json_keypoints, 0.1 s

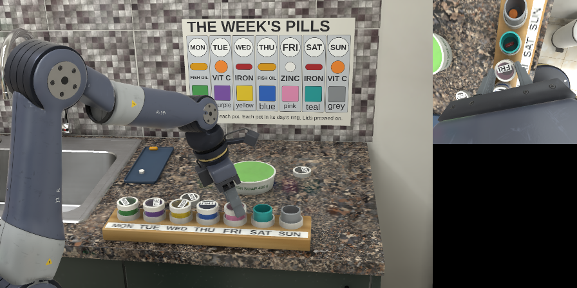R 446 -276 926, 16 -28 -95, -89 -46 -1, 45. Base. Camera -657 -502 1535, 90 21 -39, 21 -98 -4
{"arm": {"points": [427.5, -242.5, 1039.1, 475.3, -261.4, 925.9, 417.6, -291.5, 925.3]}, "base": [0.0, 0.0, 0.000]}

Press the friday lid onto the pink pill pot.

{"arm": {"points": [429.5, -243.0, 1039.1, 482.2, -258.2, 925.2, 412.0, -294.9, 925.2]}, "base": [0.1, -0.3, 0.000]}
